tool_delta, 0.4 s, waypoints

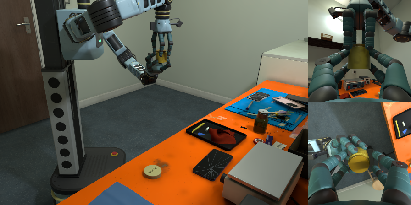R 34 193 1039, 0 100 0, 35 0 -94, 54, tips 19 -35 131, 19 35 131, -19 36 131, -19 -36 131. L 31 222 1042, 26 -65 -72, -94 0 -34, 37, tips 19 26 130, 19 -28 131, -19 -27 131, -19 26 131. Camera 465, 0 39 92, 100 -1 0

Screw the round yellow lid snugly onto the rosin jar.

R497509470500499502510t500495500i500505500m500505500r500496500 L500500500500500500485t500471488i500545475m500545475r500457476
